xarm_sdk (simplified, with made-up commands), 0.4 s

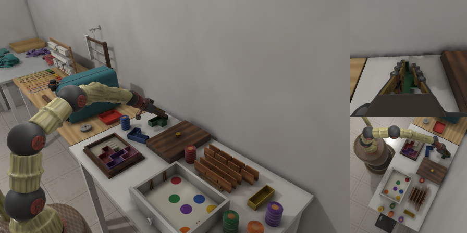R 889 196 52, 72 -7 -69, -11 -99 0, 20. Base. Camera -39 -839 880, 60 60 -52, 68 -73 -6
arm.set_servo_cartesian([889.2, 195.7, 52.0, -179.8, -46.5, -6.2])
arm.set_gripper_position(129)
base.move(0.0, 0.0, 0.0)

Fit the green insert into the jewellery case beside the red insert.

arm.set_servo_cartesian([890.7, 195.2, 43.0, -179.7, -46.6, -6.2])
base.move(0.2, 0.2, 0.0)
